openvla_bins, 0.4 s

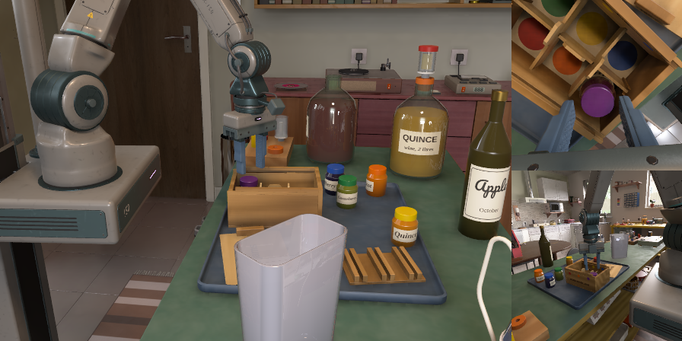R -11 -12 1053, 1 94 35, -74 24 -63, 45. Camera 466, -1 -94 -35

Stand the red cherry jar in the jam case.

147 132 86 120 100 101 130
